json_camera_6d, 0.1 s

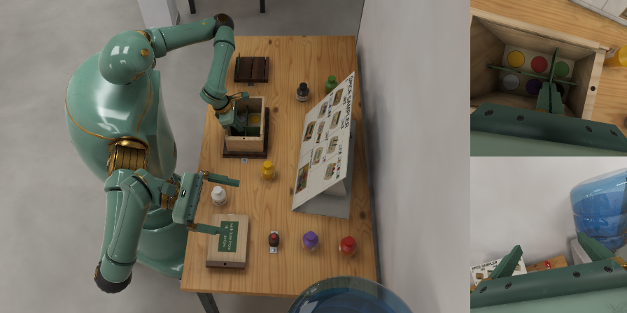R -13 115 1045, 98 19 -2, -18 87 -45, 110. L 19 -108 1694, 44 52 73, -8 83 -55, 2. Base. Camera 2264, -8 -55 -83
{"right": {"position": [-0.013, 0.115, 1.045], "rotation": [0.070, -0.450, -0.890, -0.183, 0.872, -0.455], "gripper": 0.110}, "left": {"position": [0.019, -0.108, 1.694], "rotation": [0.893, -0.190, -0.407, -0.075, 0.830, -0.553], "gripper": 0.002}, "base": [0.000, 0.000, 0.000]}

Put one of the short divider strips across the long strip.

{"right": {"position": [-0.013, 0.115, 1.045], "rotation": [0.069, -0.450, -0.890, -0.183, 0.872, -0.455], "gripper": 0.110}, "left": {"position": [0.020, -0.101, 1.705], "rotation": [0.894, -0.190, -0.407, -0.076, 0.829, -0.554], "gripper": 0.000}, "base": [0.000, 0.000, 0.000]}
